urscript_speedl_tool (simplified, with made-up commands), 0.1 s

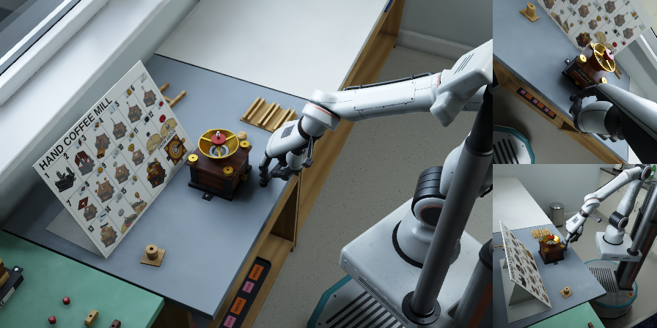R 125 1335 1158, 31 95 4, -87 26 43, 0, tips 46 111 134, 40 155 173, 7 58 91, -14 53 83, -31 53 77. Base. Camera 1389, 0 74 67, 100 1 0

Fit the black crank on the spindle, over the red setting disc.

speedl(in_tool([0.082, -0.001, -0.015, 0.00, 0.00, 0.00]), a=5)
rq_move(255)
set_thumb([0.000, 0.000, 0.000])
set_index([0.000, 0.000, 0.000])
set_middle([0.000, 0.000, 0.000])
set_ring([0.000, 0.000, 0.000])
set_little([0.000, 0.000, 0.000])
set_base([0.000, 0.000, 0.00])
